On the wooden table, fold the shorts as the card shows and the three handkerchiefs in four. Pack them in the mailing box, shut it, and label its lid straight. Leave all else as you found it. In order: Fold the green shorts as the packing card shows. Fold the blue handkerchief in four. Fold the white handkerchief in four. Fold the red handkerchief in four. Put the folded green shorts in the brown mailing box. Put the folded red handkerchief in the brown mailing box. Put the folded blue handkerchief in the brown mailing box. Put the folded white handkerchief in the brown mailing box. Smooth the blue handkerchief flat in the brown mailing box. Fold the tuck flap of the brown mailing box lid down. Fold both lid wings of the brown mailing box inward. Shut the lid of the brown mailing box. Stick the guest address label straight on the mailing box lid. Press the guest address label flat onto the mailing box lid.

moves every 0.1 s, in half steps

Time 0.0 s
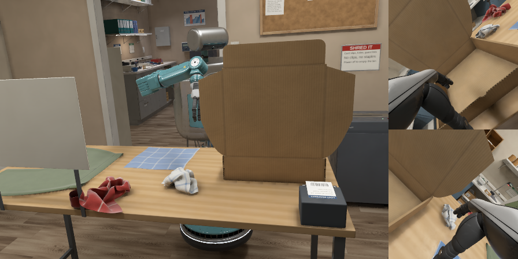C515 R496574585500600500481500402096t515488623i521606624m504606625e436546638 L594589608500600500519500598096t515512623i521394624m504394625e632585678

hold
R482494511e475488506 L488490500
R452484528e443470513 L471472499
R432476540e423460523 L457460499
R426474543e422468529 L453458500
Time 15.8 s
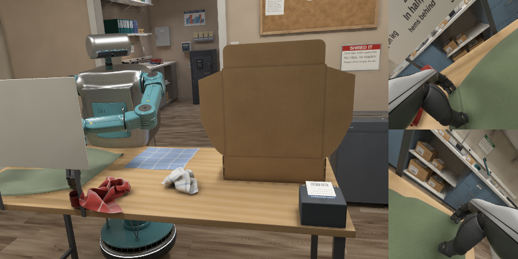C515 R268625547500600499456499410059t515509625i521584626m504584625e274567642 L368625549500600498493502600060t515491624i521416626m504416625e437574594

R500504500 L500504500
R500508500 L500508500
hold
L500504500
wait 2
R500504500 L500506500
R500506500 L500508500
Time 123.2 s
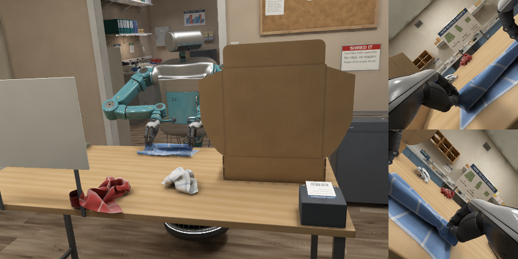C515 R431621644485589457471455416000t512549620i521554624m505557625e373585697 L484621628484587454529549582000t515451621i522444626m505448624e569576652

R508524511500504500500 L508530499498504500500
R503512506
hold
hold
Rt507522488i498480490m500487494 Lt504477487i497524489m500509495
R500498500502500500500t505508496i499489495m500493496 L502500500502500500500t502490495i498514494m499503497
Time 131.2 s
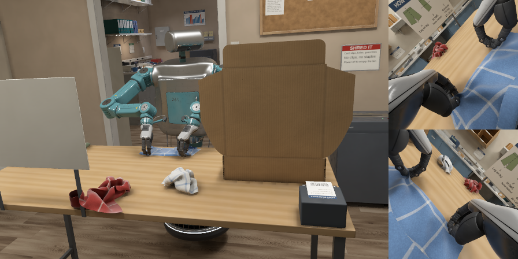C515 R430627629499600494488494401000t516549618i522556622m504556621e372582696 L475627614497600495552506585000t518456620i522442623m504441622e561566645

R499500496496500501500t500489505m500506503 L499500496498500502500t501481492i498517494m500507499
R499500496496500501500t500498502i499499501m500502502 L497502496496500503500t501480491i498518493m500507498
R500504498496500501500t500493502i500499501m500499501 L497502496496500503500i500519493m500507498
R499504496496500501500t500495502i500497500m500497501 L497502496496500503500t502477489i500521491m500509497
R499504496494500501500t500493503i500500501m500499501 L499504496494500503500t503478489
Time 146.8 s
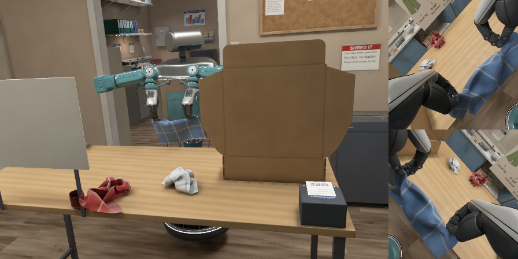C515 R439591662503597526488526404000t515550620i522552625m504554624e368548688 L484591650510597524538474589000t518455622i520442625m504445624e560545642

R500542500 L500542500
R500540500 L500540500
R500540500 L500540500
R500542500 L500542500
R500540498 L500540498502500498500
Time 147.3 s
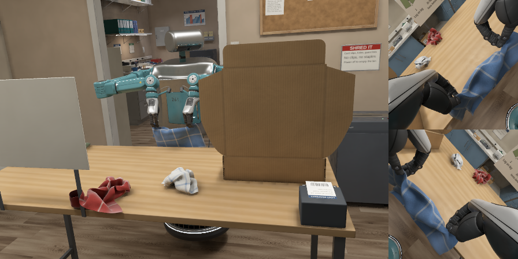C515 R439602662503597526488526404000t515550620i522552625m504554624e368554689 L484602651510597524538474589000t518455622i520442625m504445624e560552643

R495524483502500500500 L495524483504500497500
R491508467506500499500 L491508469506500499500
R490500461508500499500 L490500461506500499500
R490500461506500499500 L489500459506500497500
R490506461506500499500 L490506461506500497500
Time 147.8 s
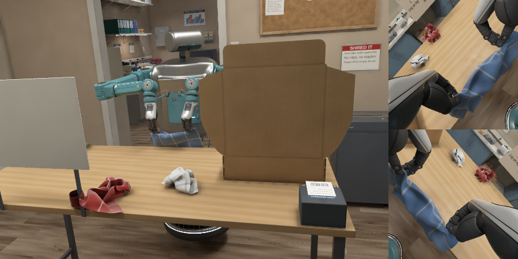C515 R437605655504595530488531406000t515550620i522552625m504554624e368556689 L482605643512595529537469587000t518455622i520442625m504445624e559554642

R490510461506500499500e507496493 L490510461506500497500e491496497
R492514463506500499500 L492514463506500499500
R490514463506502499500e511512492 L492514463506500499500
R491518467506502499500e511518494 L491518467506500497500
R491520471506500499500 L491520469506500497500
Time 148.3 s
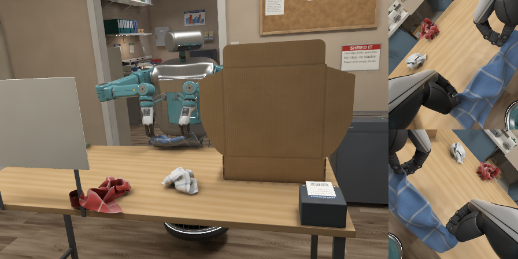C515 R434609645505593536488537408000t515550620i522552625m504554624e371558687 L480609633514593534536463585000t518455622i520442625m504445624e556554641

R493522473506500499500 L492522473506500497500
R493524473506500499500 L494524475506500497500
R494524475506500499500 L494526477506500497500
R495526481508500499500m501489494 L494526479506500499500
R495528483508500499500 L495526481506500499500
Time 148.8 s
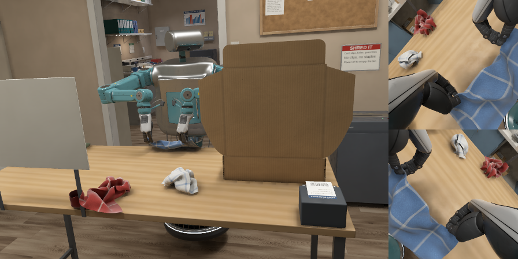C515 R433615639506590543489543410000t515550620i522552625m505554624e374561685 L478615627517590540535457583000t518455622i520442625m504445624e551557641

R495528483506500499500 L495528483506500497500
R495528485506500499500 L496528487506500497500
R496528488506500499500t505525485 L498528488506500497500
R498528490506500499500 L498528490506500497500
R498526490504500499500 L496528490506500497500
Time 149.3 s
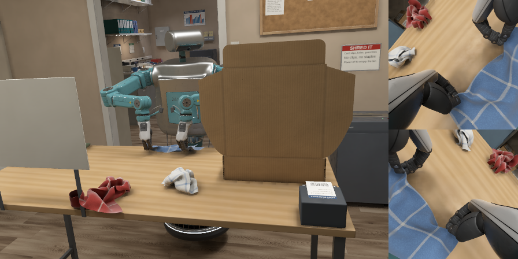C515 R432622635506587548489549413000t515550620i522552625m506553624e378564684 L477622624519587545534451580000t518455622i520442625m504445624e547561640

R499516494502500500500 L497516494
R500506498
L500500500
hold
hold
hold
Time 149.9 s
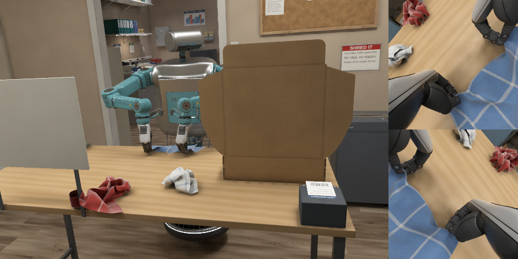C515 R432624634506587549489550414000t515550620i522552625m506553624e378565683 L477624623520587546534450580000t518455622i520442625m504445624e546562640

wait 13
Rt504523487i497479489m499491495 L500498500t502473485i500525488m501510495
R500498500t503512494i498487494m499495497 Lt500485493i500517493m501505497
R500494498t501491502i500503499m499506500 L499494496t498506501i501500499m501494501
R499492492t501487504i499505501m499505502 L499492492t498510503i501499500m500496501
R497492484t501482504i499510501m499511502 L498492486t497517503i501492500m500491501
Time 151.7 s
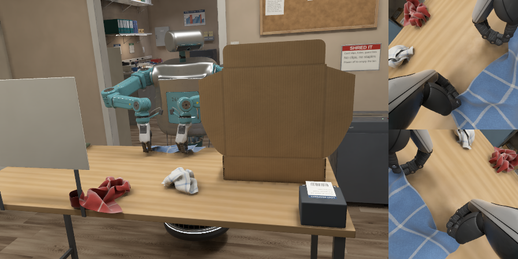C515 R431624634506587549489550414000t514545621i522555625m505556624e379565683 L477623622520587546534450580002t517459622i520443625m504441625e546561640

R494492479t501489503i500505501m500504501 L496492478t498511502i501495500m500497500
R494490475t500489501i500508500m500507500 L496492474t499510500i500492500m500493500
R494488477t500497500i500502500m500501500 L496490476t500501500i500499500m500499500
R493480485492500501500t500493500i499506500m500506500 L499478482492506503500t500504500i500496500m500495500
R493468495486500502500t500498500i500502500m500502500 L502466488485510509500t500502500m500497500e522478498
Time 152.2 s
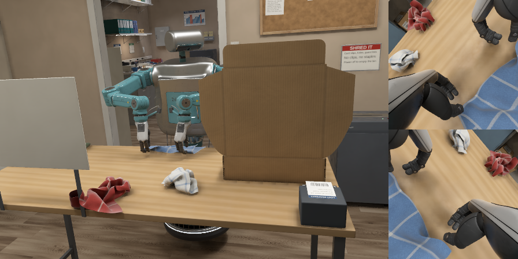C515 R430619628506588546489547412020t515529624i521565626m504564625e380563681 L476619616519588543537453580023t515472624i521434625m504434625e544560640

R492462501482500503500t500495500i500505500m500505500 L507462491483512509500t500503500i500497500m500497500
R492460501480500503500t500498500i500502500m500502500 L507462491483512509500i500498500m500498500
R492462499480500503500t500496500i500504500m500504500e476476512 L506462489483514509500t500502500i500498500
R492462503482500503500i500502500m500502500 L508460489483514509500t500502500i500498500m500498500
R490462514480496501500t500497500i500502500m500503500 L517460493484516511500
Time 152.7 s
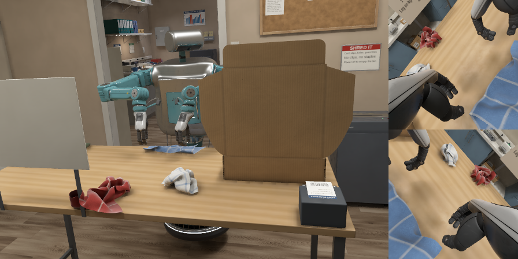C515 R428609628503595530488530405029t515525624i521569625m504569625e374558685 L478609613516595526550470581030t515475624i521431625m504431625e552555640

R490462524478492502500t500497500i500502500 L526462496484520513500t501502500i500498500m500498500
R488460528478492502500 L532462497486524512500
R491460530478490502500i500502500m500502500 L534460496486524512500t500502500i500498500m500498500
R489462530478490502500 L534460496484522513500
R488464528480492501500 L532464497486522510500
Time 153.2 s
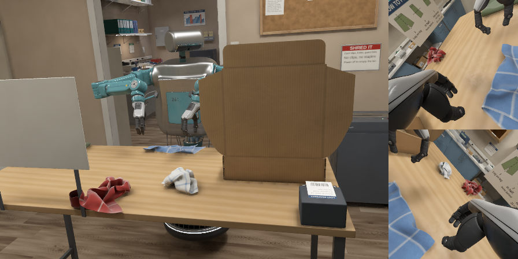C515 R424599635500600509496509400034t515522624i521571626m504572625e364555693 L486599611508599509569488572034t515478624i521428625m504428625e567552646

R493478517488496500500 L520478499491514508500t500501500
R497492507496498501500
hold
hold
L500500500
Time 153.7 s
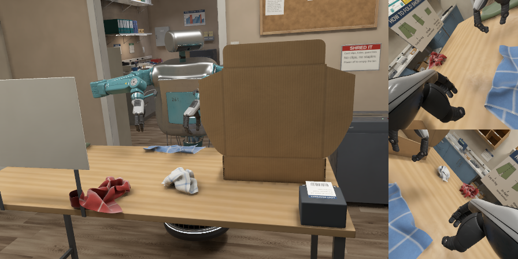C515 R424597636500600505498505400034t515522624i521572626m504572625e361554696 L487597611506600506572492569035t515478624i521428625m504428625e571552648

B496500500
B484500500
R502500502 B471500500
B466500500
B472500500
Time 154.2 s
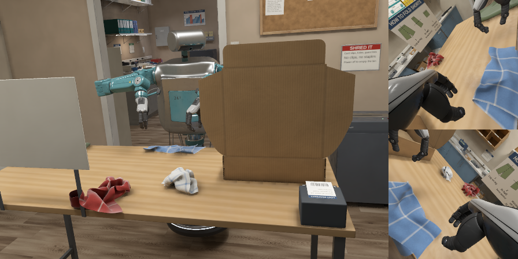C515 R427597647500600505498505400034t515522624i521572626m504572625e364554706 L490597621506600506572492569035t515478624i521428625m504428625e574552658

B487500500
hold
hold
hold
hold
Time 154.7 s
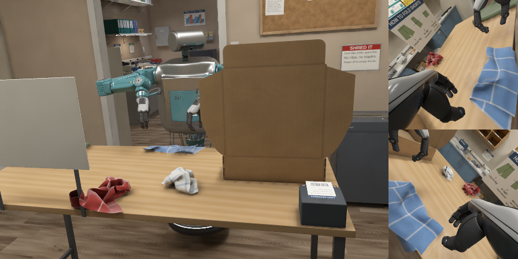C515 R427597649500600506498506400034t515522624i521572626m504572625e365554709 L491597624506600506572491569035t515478624i521428625m504428625e575552661

hold
hold
hold
hold
R501508504490498500500t501499500i500501500 L502508514491494508500
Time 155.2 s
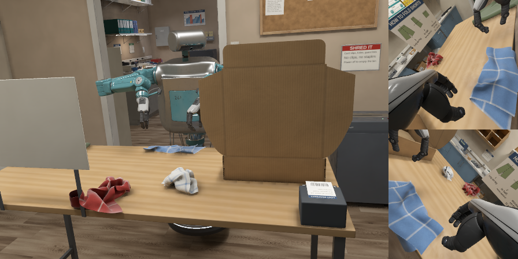C515 R428597649500600505498505400034t515522624i521572626m504572625e365554709 L491597624505600505572492569035t515478624i521428625m504428625e575552661

R501516508478494500500t501498500m500501500 L503516528482488513500
R502520514473492498500 L504520536478486516500
R502518512473492498500i500501500 L502520536479486518500
R502520510473492498500t500499500 L504522536479486518500
R502520512473492498500i500501500m500501500 L504520536477486518500
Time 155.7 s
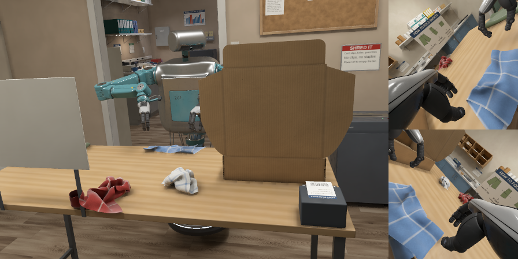C515 R428602651502598481505481402037t515521624i521573626m504573625e360560717 L491602633491598485561518577035t515478624i521428625m504428625e583558667

R500520512473492498500 L502520536477486518500
R500520512473492498500t500499500i500501500m500501500 L502520534479488518500
R502520512473492498500 L502522534479488518500
R502522512473494498500 L502522534476486516500
R501526516471494499500 L501526532474490516500
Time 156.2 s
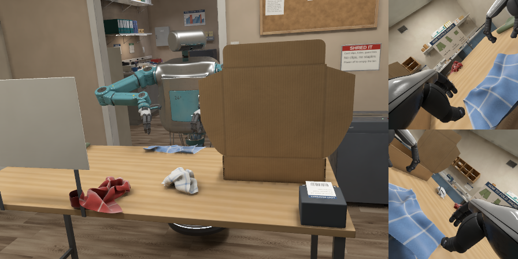C515 R428607654505590457510457410039t515520624i521574626m504574625e357569727 L491607641478590463547543577035t515478624i521428625m504428625e587569674

R501530520471494497500t500499500m500501500e492534548 L501528528474494516500
R502532524469494495500e494534550 L500532526474494514500
R502530522468494493500 L498532527472494515500
R500532522469494495500 L499532529470496515500e494548525
R500532522469492495500i500501500 L501532528472496515500
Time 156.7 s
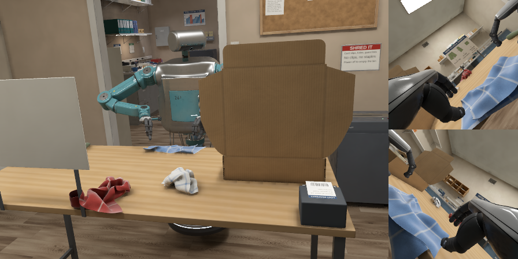C515 R429615659512575435512434426040t515519624i521574626m504575625e356578740 L491615648468575441536567565035t515478624i521428625m504428625e587583681

R502532524469492495500 L499532529472496515500
R502532522469494495500 L498532527472496515500
R502532522469494495500 L498532527472496515500
R503532520471494495500 L498532525474496512500
R503532506481496497500 L496522513483498509500
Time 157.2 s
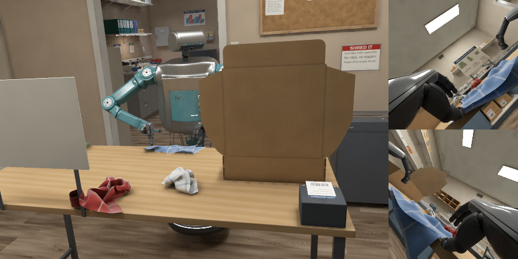C515 R430623664520554418512416447041t515519624i521575626m504575625e358587748 L490623654463554425524584549035t515478624i521428625m504428625e583594688

R502532488 L496514499
R500532478 L494510489
R499530480500500500500 L494508489
R498520488 L497504492
hold
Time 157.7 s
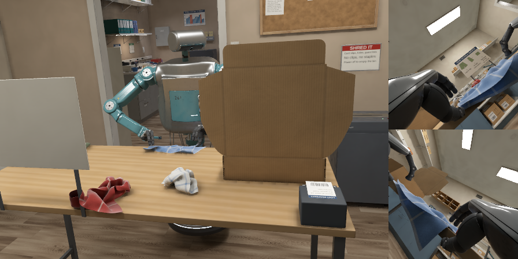C515 R430630660520553418513415449041t515519624i521575626m504575625e362591746 L489625653462553424523585548035t515478624i521428625m504428625e581596688

L500500500
hold
Rt499499500
R500502498 L500500498
R500506498 L499498494
R500510500 L497496492
R498512500 L497496492
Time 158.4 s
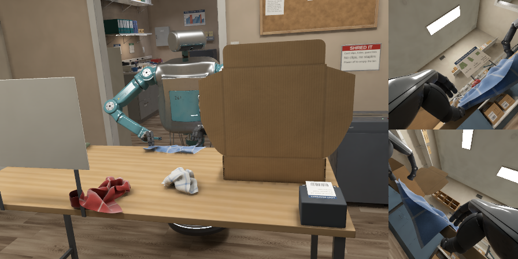C515 R430631660520553418513415448042t515518624i521575626m504575625e362592746 L489624652462553424523585548035t515478624i521428625m504428625e581596688

R498514500 L497496492
R498512500 L498496490
R498508500 L499496492
hold
R500502500
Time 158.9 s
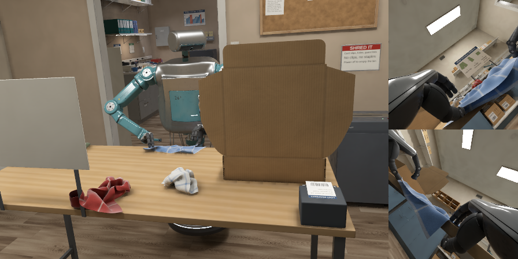C515 R429633660520553418513415448042t515518624i522576626m504575625e363593746 L488623650462553424523585548035t515478624i521428625m504428625e581596687

R500502500
hold
hold
R499502504i499498499 L499498496
R498502511 L497496494
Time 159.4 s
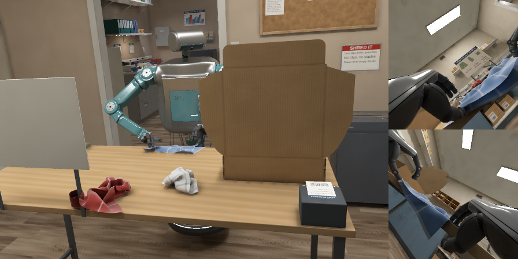C515 R429633660520553418513415448043t515518624i521576626m504576625e363593746 L488623650462553424523585548035t515478624i521428625m504428625e581596687

R498500512e496492501 L497496492
R498500512m500498500 L497494492
R498500512i500498500 L497494492
R498502514m500499500 L497496492
R498502512 L497496492
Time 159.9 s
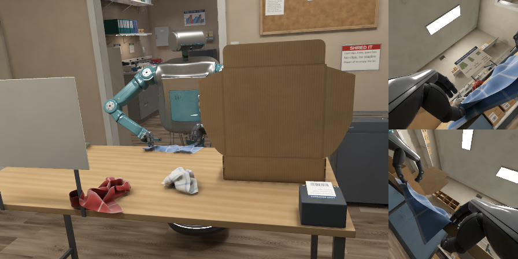C515 R428633664520553418513415448043t515518624i521576625m504576625e362591747 L487622647462553424523585548035t515478624i521428625m504428625e580595686

R496500513 L497498494
R496500513 L497498494
R496500513 L497498494e494498491
R498500512 L497498494
R498500512i500498501m500498500 L497500494
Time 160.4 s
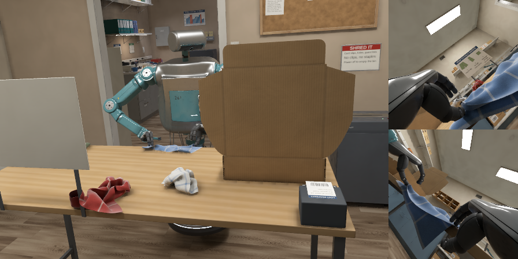C515 R428633667520553418513415448042t515518624i521575625m504576625e361591749 L486621646462553424523585548035t515478624i521428625m504428625e580594685

R499500508
Ri501500500
Ri500501499 L500500500
hold
Ri500501500m500499499
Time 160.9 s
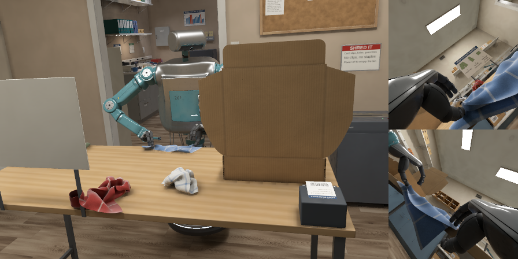C515 R428633668520553418513415448041t515518624i521574625m504575626e361590750 L486621646462553424523585548035t515478624i521428625m504428625e580594685

hold
hold
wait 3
R500498498t500504500i500497500m500497500 L500502502t500497500i500503500m500503500
R500494498t501507499i500496499m500498500 L500504502t501493499m500502499
R501492496t500502500i500498500 L501506504t500498500i500501500m500502500
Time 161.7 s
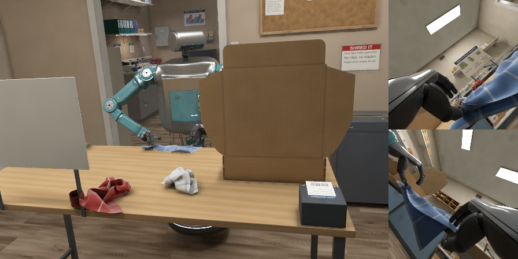C515 R428633668520553418513415448039t515520624i521573625m504573625e360590750 L486622646462553424523585548033t515477624i521429625m504429625e580595685

R501492496t500504500i500496500m500496500 L503506504t500496500i500504500m500505500
R501494496 L503506504
R499494496t500506500i500494500m500494500 L502506502t500497500i500506500m500505500
R501492496t500509500 L500506502t500497500m500505500
R501492496t500505500i500494500m500494500 L501506504t500494500i500504500m500505500
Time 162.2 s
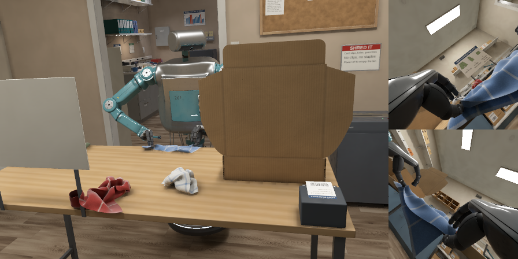C515 R428631667520553418513415448026t515526624i521567625m504568625e360590750 L487623647462553424523585548022t515472624i521435625m504435625e580595686

R501494496t500508500m500491500 L503506504t500497500i500504500m500505500
R501494496t500502500i500496500m500496500 L502506502t500497500i500504500m500505500
R501492496t500503500i500496500m500496500 L500506502t500497500i500504500m500505500
R501494496t500503500i500496500m500496500 L501506504i500504500m500505500
R500496498i500496500 Lt499497500i500504500m500505500
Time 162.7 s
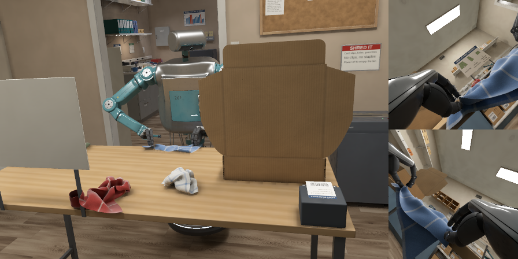C515 R428629666520553418513415448011t515534624i521560625m504559625e360589749 L487625648462553424523585548008t516465624i521441625m504443625e580596686

Rt500503500i500495500m500496500 L500502500t499497500i500504500m500505500
Rt500504500i500495500m500495500 Lt500496500i500505500m500505500
Ri500495500 Lt500501500i500505500m500505500
Rt500504500i500495500m500495500 Li500505500m500505500
Rt500504500i500495500m500495500 Li500505499m500504499
